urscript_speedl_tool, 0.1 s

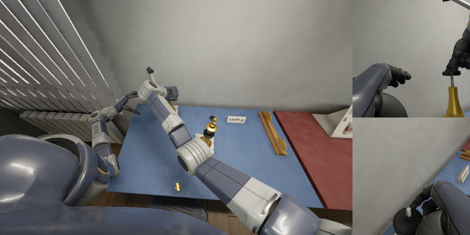R -42 484 528, -17 82 55, 96 0 30, 31, tips 17 16 124, 15 79 125, 6 45 63, -11 43 56, -22 42 51. L -224 532 494, 86 45 25, -18 71 -68, 96, tips 15 12 123, 21 -106 124, 4 -106 125, -13 -107 122, -28 -104 102. Base. Head 16 53. Camera 1474, 0 81 59, 100 0 0

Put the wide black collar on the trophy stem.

speedl(in_tool([-0.054, 0.000, 0.080, 0.00, 0.00, 0.00]), a=5) # right
rq_move(213) # right
set_thumb([0.000, 0.000, 0.000]) # right
set_index([0.000, 0.000, 0.000]) # right
set_middle([0.000, 0.000, 0.000]) # right
set_ring([0.000, 0.000, 0.000]) # right
set_little([0.000, 0.000, 0.000]) # right
speedl(in_tool([0.000, 0.000, 0.000, 0.00, 0.00, 0.00]), a=5) # left
rq_move(0) # left
set_thumb([0.000, 0.000, 0.000]) # left
set_index([0.000, 0.000, 0.000]) # left
set_middle([0.000, 0.000, 0.000]) # left
set_ring([0.000, 0.000, 0.000]) # left
set_little([0.000, 0.000, 0.000]) # left
set_base([0.000, 0.000, 0.00])
set_head([0.00, 0.00])
